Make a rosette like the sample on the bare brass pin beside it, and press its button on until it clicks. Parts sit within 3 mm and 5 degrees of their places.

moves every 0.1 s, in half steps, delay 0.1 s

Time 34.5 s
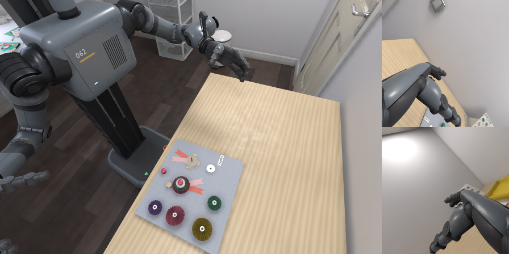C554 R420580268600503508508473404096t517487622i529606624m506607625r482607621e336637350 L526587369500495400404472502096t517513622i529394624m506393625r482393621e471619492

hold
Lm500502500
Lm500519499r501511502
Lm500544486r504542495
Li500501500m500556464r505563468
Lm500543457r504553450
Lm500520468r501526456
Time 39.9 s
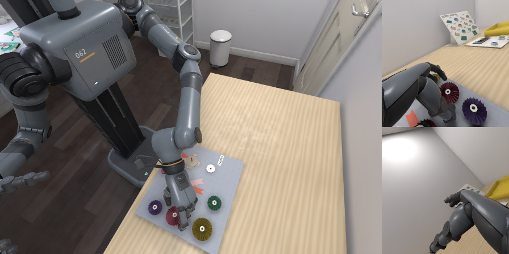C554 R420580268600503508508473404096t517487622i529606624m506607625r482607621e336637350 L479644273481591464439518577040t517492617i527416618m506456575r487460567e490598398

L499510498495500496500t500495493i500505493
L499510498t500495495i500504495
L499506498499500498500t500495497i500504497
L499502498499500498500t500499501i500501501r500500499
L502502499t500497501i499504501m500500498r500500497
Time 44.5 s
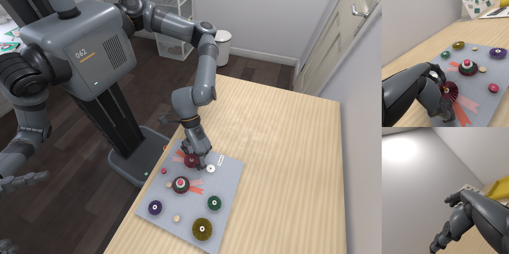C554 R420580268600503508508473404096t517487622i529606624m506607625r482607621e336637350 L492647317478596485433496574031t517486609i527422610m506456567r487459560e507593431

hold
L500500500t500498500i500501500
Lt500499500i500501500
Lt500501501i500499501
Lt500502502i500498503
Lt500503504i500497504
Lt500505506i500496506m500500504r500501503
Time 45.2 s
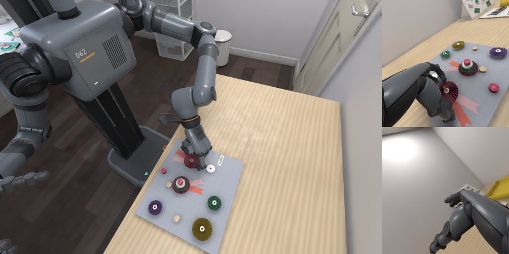C554 R420580268600503508508473404096t517487622i529606624m506607625r482607621e336637350 L492647317478596485433496574032t517487610i527421612m506456567r487459560e507593431

Lt500504505i500496505
Lm500500504r500501504
Li500498501m500500503r500500503
Lt500501501m500500503r500500503
L500498500m500500503
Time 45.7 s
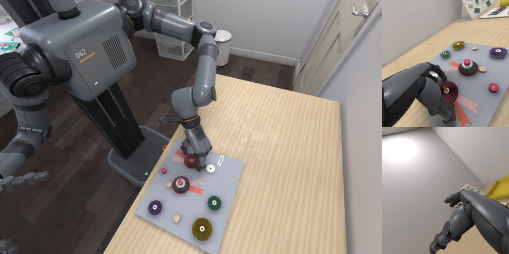C554 R420580268600503508508473404096t517487622i529606624m506607625r482607621e336637350 L492647317478596485433496574040t517492616i527416618m506456572r487460564e507593431

L500496500r500500502
L501492502
L501490502
L501484502
L501474502
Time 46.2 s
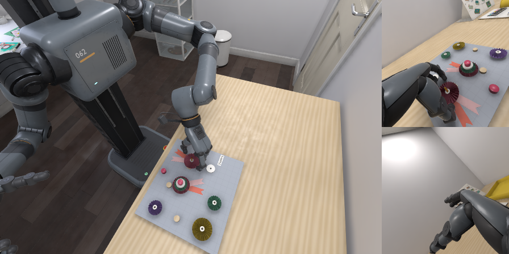C554 R420580268600503508508473404096t517487622i529606624m506607625r482607621e336637350 L492645317478596485433496574041t517493617i527415618m506456574r487460567e507593431

L500464500
L500456500
L500464500
hold
L500496500
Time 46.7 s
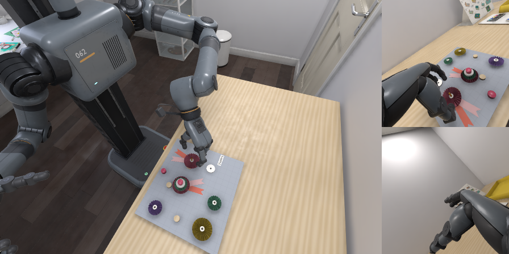C554 R420580268600503508508473404096t517487622i529606624m506607625r482607621e336637350 L493636318478596485433496574041t517493617i527415618m506456574r487460567e508589431

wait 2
Li500499501
Lt500504503i500494505
Lt500511506i501487507
Lt500517505i501486505
Lt501515502i501489502
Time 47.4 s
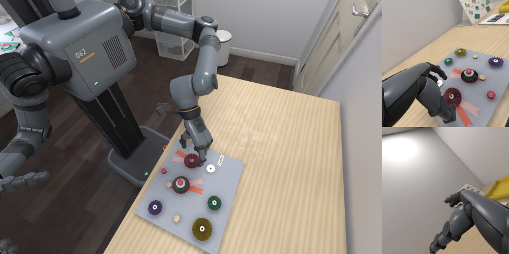C554 R420580268600503508508473404096t517487622i529606624m506607625r482607621e336637350 L493636317478596485433496574049t516497620i528408623m506456574r487460567e508588431

Lt501509499i501493499
Lt500504499
hold
hold
hold
L511490481495498506500t500495502i499506501
